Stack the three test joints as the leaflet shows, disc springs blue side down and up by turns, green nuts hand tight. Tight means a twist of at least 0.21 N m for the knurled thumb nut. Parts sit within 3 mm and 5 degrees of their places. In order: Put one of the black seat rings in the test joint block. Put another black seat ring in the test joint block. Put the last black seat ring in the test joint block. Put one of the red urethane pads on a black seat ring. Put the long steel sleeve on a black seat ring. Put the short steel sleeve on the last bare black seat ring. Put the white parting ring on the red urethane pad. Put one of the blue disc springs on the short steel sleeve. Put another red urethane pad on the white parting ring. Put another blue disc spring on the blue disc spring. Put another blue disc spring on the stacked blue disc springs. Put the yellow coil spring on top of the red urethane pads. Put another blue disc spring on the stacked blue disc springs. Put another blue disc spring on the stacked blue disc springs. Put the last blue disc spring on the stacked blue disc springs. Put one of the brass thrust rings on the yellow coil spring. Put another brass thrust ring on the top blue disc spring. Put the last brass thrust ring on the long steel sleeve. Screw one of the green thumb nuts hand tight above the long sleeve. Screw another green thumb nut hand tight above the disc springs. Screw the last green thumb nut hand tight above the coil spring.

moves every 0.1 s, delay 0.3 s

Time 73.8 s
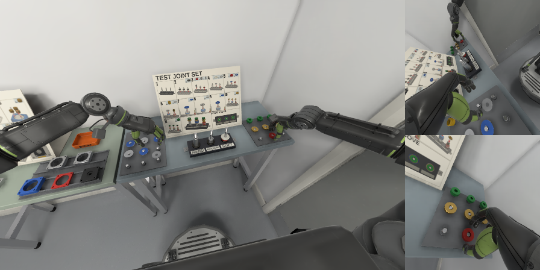C548 R588623360500600500511500599048t515516625i524578626m506578626r490540566l478539559e625556272 L446608334500600500403500476051t515486625i524420625m507420625r490460566l479461560e380560270 E490548

Lt501520498i494482497m501525459
Lm501511469
hold
Lt500502499m500500494
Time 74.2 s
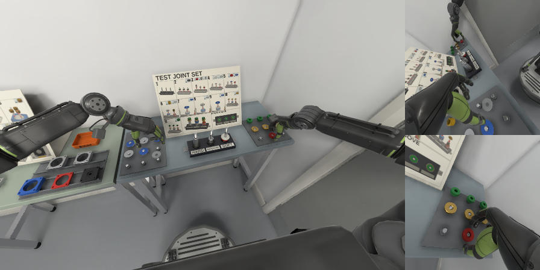C548 R588623360500600500511500599048t515516625i524578626m506578626r490540566l478539559e625556272 L446608334500600500403500476065t515506625i518398625m505454590r490460566l479461560e380560270 E490548

Li499499500
L499505499t499486501i499510501
L500519499t499483499i499511501
L500530500t500484496i500515498e502509501
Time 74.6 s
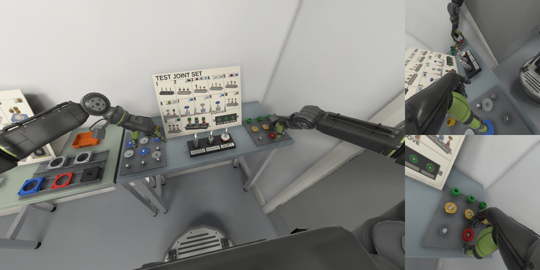C548 R588623360500600500511500599048t515516625i524578626m506578626r490540566l478539559e625556272 L446608334500600500403500476071t516512623i516395624m506456575r490460566l479461560e380560270 E490548

L500534500t500488490i500513490e503512501
L500527500t501489485i501514483e503512501
L500517499t501487495i500509498m500500499r500500499l500500499
L499507499t500500499i500500497r500501500
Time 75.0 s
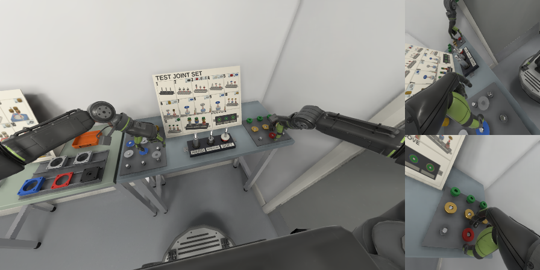C548 R588623360500600500511500599048t515516625i524578626m506578626r490540566l478539559e625556272 L446619335500600500403500476043t515493619i515413622m506456575r490460566l479461560e381564270 E490548

Lt499499498i500501498r500501500
Lt500490494i502513492m500500498r500500498l500500499
Lt500502497i500500496m500500501r500499500l500500501
Lt500498501i500503499m501500500r500499500l501500500
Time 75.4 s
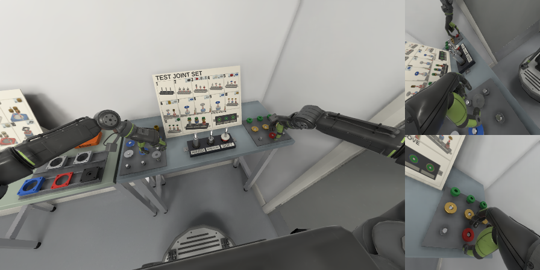C548 R588623360500600500511500599048t515516625i524578626m506578626r490540566l478539559e625556272 L446623335500600500403500476032t516485613i515420614m506456574r490460566l479461559e381566270 E490548

Lt500506498i499494498m500500501r500500501l500500501
Li500497498
hold
hold
